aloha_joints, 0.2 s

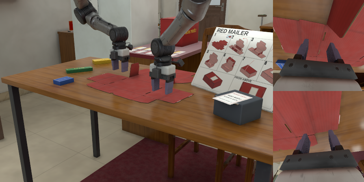R joints 43 55 -115 110 28 -50 71, 225 -294 848, 0 0 -100, 25 -97 0, 56. L joints 27 29 -91 106 27 -78 100, 237 76 860, 0 0 -100, 26 -97 0, 56. Torso joints 572. Base. Camera -450 -1162 1208, 51 80 -32, 84 -54 -1
[0.474, 0.503, -1.590, 1.857, 0.473, -1.368, 1.746, 0.60, 0.757, 0.964, -2.008, 1.925, 0.497, -0.879, 1.244, 0.60, 0.572, 0.000, 0.000, 0.000]

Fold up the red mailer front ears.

[0.404, 0.579, -1.627, 1.952, 0.381, -1.369, 1.800, 0.60, 0.700, 1.010, -2.014, 1.896, 0.429, -0.813, 1.252, 0.60, 0.572, 0.000, 0.000, 0.000]
